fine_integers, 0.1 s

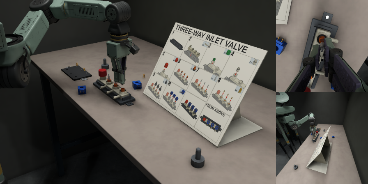R 604 -72 943, -1 0 -100, -96 -30 1, 6. Base. Camera 84 -993 1391, 49 76 -44, 83 -55 -2
60353,-7191,94265,25277,-18639,-117,644,0,0,0

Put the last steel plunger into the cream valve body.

60299,-7251,93686,25239,-18644,-38,0,12,3,0
